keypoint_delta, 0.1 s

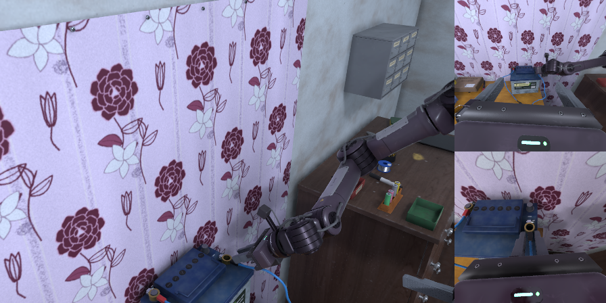R 41 708 748, -67 64 38, 49 0 87, 18. L 266 485 411, -68 25 69, 71 2 70, 110. Camera 917, 0 47 88, 100 -1 0

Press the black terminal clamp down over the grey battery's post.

R490515504500500501500500501 L500500500500500500500500500
